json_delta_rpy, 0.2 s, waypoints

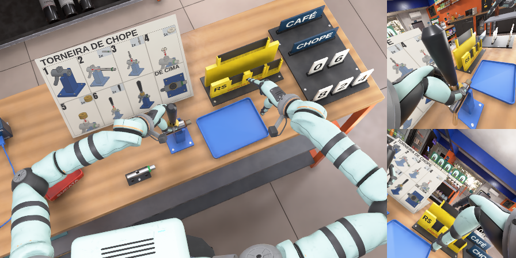R 527 -292 1082, 26 31 -91, 88 32 36, 61, tips 13 -10 103, 13 89 104, 6 37 63. L 489 -46 995, -8 -45 -89, -98 18 0, 27, tips 31 -26 101, 18 -66 105, 3 -66 105. Base. Camera 18 -85 2197, 35 -2 -94, -5 -100 0

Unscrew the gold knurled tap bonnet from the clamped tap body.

{"right": {"position": {"x": 2.3, "y": -1.4, "z": -1.6}, "rotation": {"roll": 0.1, "pitch": 0.1, "yaw": 0.0}, "thumb": {"thumb_x": -0.3, "thumb_y": 0.2, "thumb_z": 0.0}, "index": {"index_x": 0.6, "index_y": 0.2, "index_z": 0.3}, "middle": {"middle_x": 0.0, "middle_y": 0.0, "middle_z": -0.1}}, "left": {"position": {"x": -0.2, "y": 0.4, "z": -11.9}, "rotation": {"roll": -0.1, "pitch": 0.6, "yaw": -28.5}, "grip": 0.74, "thumb": {"thumb_x": -31.0, "thumb_y": 34.0, "thumb_z": 1.0}, "index": {"index_x": 0.0, "index_y": -0.2, "index_z": 0.2}, "middle": {"middle_x": 0.2, "middle_y": 0.6, "middle_z": -0.7}}, "base": {"forward": -0.1, "left": 0.1, "turn_left": 0.0}}
